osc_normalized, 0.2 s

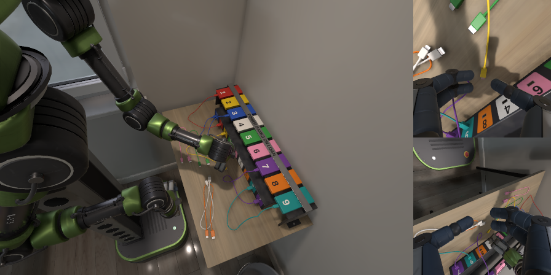R 231 -158 120, 24 53 -81, 0 84 55, 25, tips 0 -22 129, 12 20 130, -12 20 131. L 492 -61 45, 0 0 -100, 79 61 0, 25, tips 0 22 129, 12 -20 130, -12 -21 131. Base. Camera 254 -455 910, 20 54 -82, 94 -33 1

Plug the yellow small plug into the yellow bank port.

[0.000, 0.000, 0.000, 0.000, 0.000, 0.000, 0.61, 0.000, 0.000, 0.000, 0.000, 0.000, 0.000, 0.000, 0.000, 0.000, 0.002, 0.003, -0.024, 0.000, 0.000, 0.000, 0.60, 0.000, 0.000, 0.000, 0.000, 0.000, 0.000, 0.000, 0.000, 0.000, 0.000, 0.000, 0.000]
